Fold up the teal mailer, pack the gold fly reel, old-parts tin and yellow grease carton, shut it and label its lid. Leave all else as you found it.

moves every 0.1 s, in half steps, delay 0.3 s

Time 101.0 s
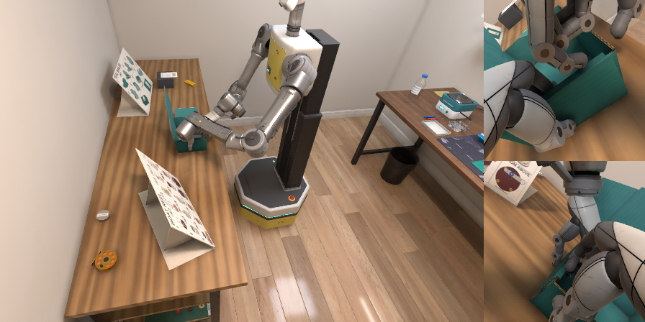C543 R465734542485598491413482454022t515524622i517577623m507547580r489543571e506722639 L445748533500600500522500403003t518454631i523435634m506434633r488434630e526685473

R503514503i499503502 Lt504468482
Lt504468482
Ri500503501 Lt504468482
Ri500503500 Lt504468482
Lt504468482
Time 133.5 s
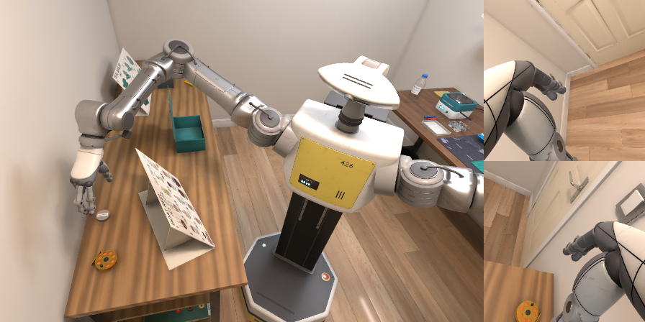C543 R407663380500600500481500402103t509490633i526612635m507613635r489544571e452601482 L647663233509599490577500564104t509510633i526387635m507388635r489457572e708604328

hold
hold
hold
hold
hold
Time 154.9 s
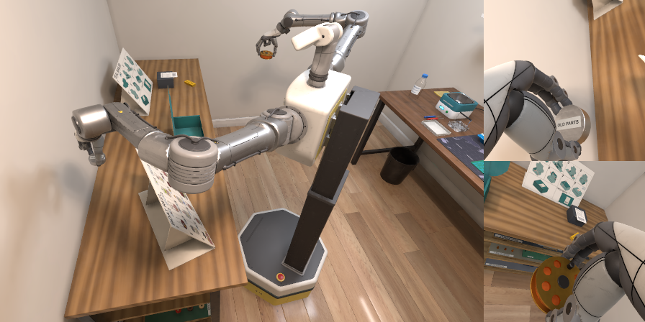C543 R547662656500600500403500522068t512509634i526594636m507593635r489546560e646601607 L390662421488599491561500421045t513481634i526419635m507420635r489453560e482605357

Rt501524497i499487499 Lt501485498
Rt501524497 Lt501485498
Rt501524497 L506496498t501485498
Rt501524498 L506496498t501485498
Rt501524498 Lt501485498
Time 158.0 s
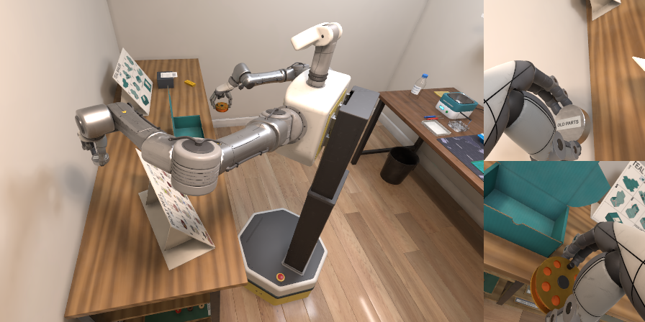C543 R483719593501600500400501499068t512509634i526593635m507593635r489546560e593677618 L391663421489599492561500421045t513481634i526419635m507420635r489453560e484604356

R481490423503524501500t502524498e434570420 Lt501485497
R486488432501524502500t502524498e442560420 Lt501485497
R492486440500526500500t502524498e446548423 Lt500485497
R495484448502524499500t502524498e450536428 Lt500485498
R499486457502522499500t502524498e458530435 Lt500485498
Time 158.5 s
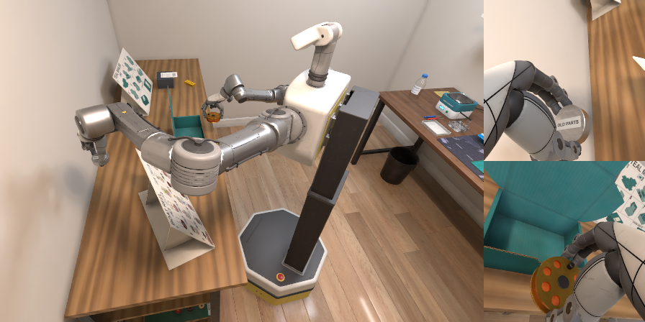C543 R474719568500600500402500519068t512508634i526593635m507593635r489546560e574701598 L391663420489599492561500421045t513481634i526419635m507420635r489453560e484604356

R503488466500520500500t502524498e466522445 Lt500485498
R504488472500516500500t502524498e472516453 Lt500485498
R503490481502512499500t502524498e478510464 Lt500485498
R503494488500510500500t502524498 Lt500485497
R504496494t502524498 Lt500485497
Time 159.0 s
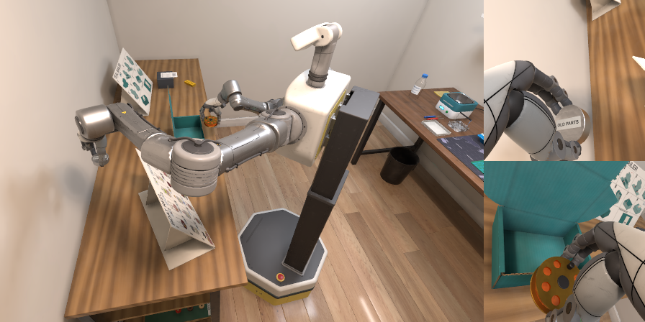C543 R472716555500600500409500541068t512508634i526593635m507593635r489546560e563711579 L391663420489599492561500421045t513481634i526419635m507420635r489453560e484604356

Rt502524498 Lt500485497
Rt502524498 Lt500485498
Rt502524498 Lt500485498
Rt502524498 Lt500485498
Rt502524498 Lt500485498
Rt502524498 Lt500485497
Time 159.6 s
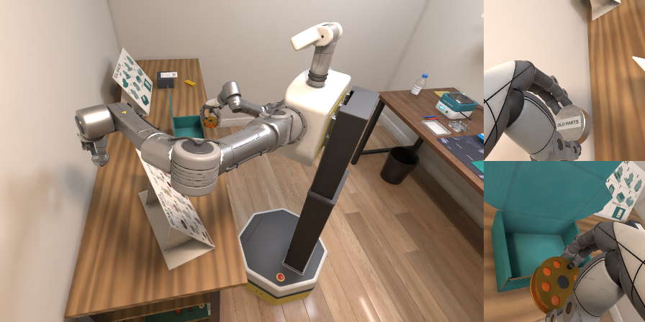C543 R472715552500600500412500547068t512508634i526593635m507593635r489546560e560713574 L391663421489599492561500421045t513481634i526419635m507420635r489453560e484604356

R502498504t502524498 Lt500485497
R502500504t502524498 Lt500485497
Rt502524498 Lt500485498
Rt502524498 Lt500485498
Rt502524498 Lt500485498
Rt502524498 Lt500485498
Rt503524498 Lt500485497 B500497502
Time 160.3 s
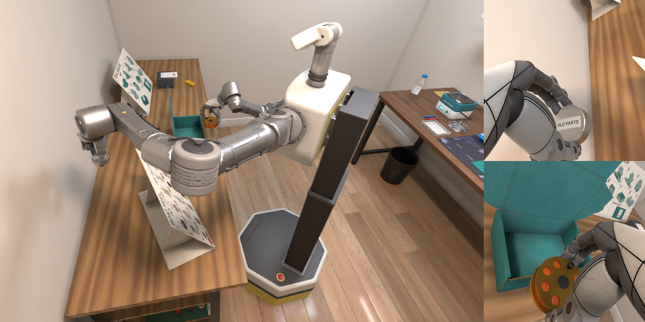C543 R472715552500600500412500547068t512508634i526593635m507593635r489546560e560713574 L391663421489599492561500421045t513481634i526419635m507420635r489453560e484604356

Rt503524498 Lt500485497 B501491508
Rt503524498 Lt500485497 B503483515
R504498505500500500500t503524498 Lt500485498 B505475522
R505498507t503524498 Lt500485498 B506467529
Rt503524498 Lt500485498 B507459536
Rt503524498 Lt500485498 B509453541
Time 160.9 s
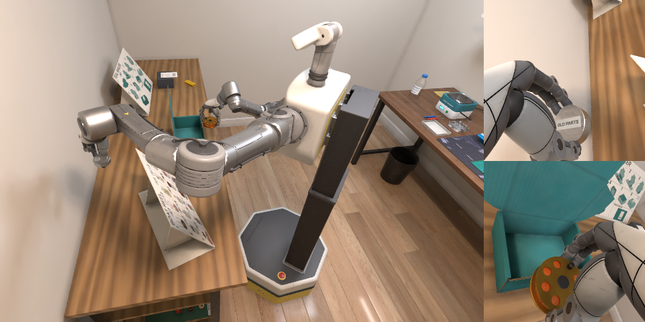C543 R472715552500600500411500545068t512509634i526593635m507593635r489546560e560713577 L393663419490599492563500422045t513481634i526419635m507420635r489453560e488604357

Rt503524498 Lt500485497 B511448546
Rt503524498 Lt500485497 B512443551
Rt503524498 Lt500485497 B512439555
Rt503524498 Lt500485498 B513435558
Rt503524498 Lt500485498 B514433559
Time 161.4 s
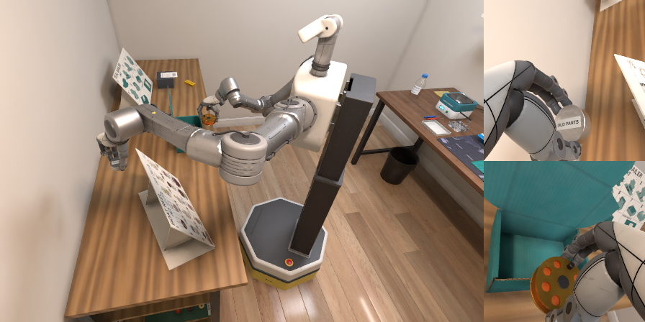C543 R469715559500600500405500532068t512509634i526593635m507593635r489546560e552713595 L410662415491599490573500432045t513481634i526419635m507420635r489453560e512604367

Rt503524498 Lt500485498 B514431561
Rt503524497 Lt500485498 B514431561
Rt503524497i498488500 Lt500485497 B514432561
Rt503524498 Lt500485497 B514433560
Rt503524498 Lt500485497 B513436557
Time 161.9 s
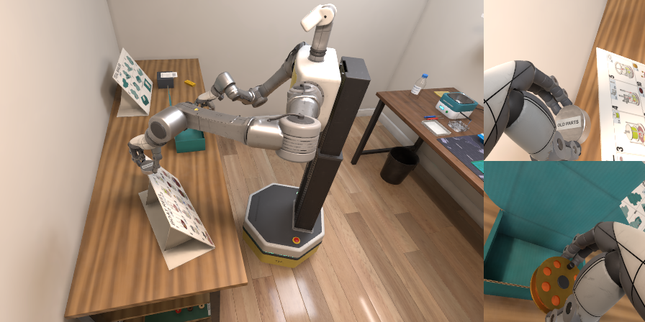C543 R462715566500600500401500511068t512509634i526593635m507593635r489546560e535713619 L436662413493599488586500450045t513481634i526419635m507420635r489453560e546604388

Rt503524498 Lt500485498 B512440553
Rt503524498m500489499 Lt500485498 B511445549
Rt503524498 Lt500485498 B510450545
Rt503524497 Lt500485498 B509455540
Rt503524497 Lt500485498 B507462534
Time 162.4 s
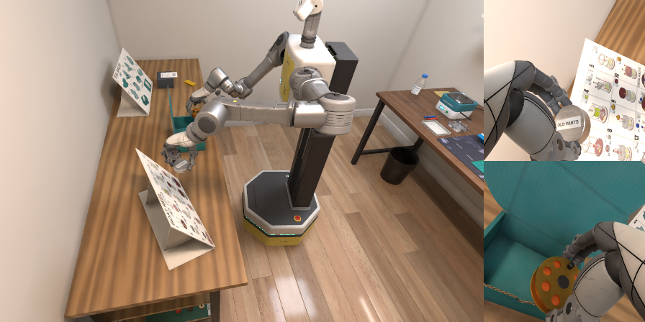C543 R453715571500600500401500488068t512509634i525593636m507593635r489546560e513713639 L462662417496599487595500470045t513481634i526419635m507420635r489453560e575604416

Rt503524497 Lt500485497 B506469527
Rt503524497i499487499 Lt500485497 B504477520
Rt503524497 Lt500485497 B502485513
Rt503524497 Lt500485498 B501493506
Rt503524498 Lt500485498
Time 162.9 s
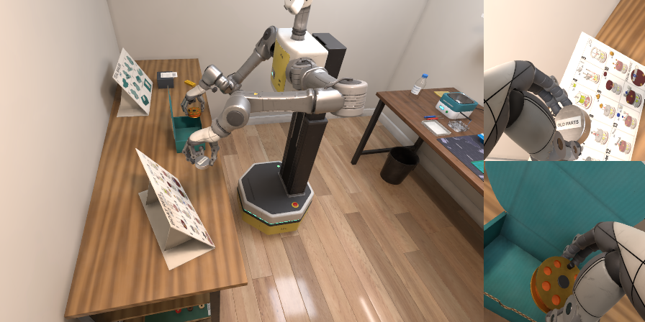C543 R447715574500600500403500475068t512509634i525594636m507593636r489546560e497713649 L478662422498599487599500484045t513481634i526419635m507420635r489453560e590604438

Rt503524498 Lt500485498
Rt503524498 Lt500485498
Rt503524498 Lt500485497
Rt503524497 Lt500485497
Rt503524497 Lt500485497
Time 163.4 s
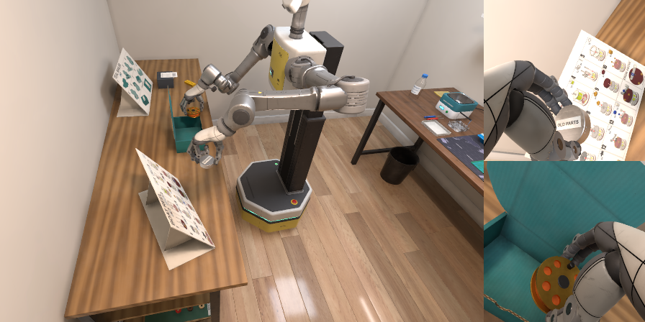C543 R446715574500600500404500472068t512509634i526593635m507593636r489546560e494713651 L481663423498599487599500486045t513481634i526419635m507420635r489453560e592604442

Rt503524497 Lt500485498
Rt503524498 Lt500485498
Rt503524498 Lt500485498
Rt503524498 Lt500485498
Rt503524498 L500498506t500485497
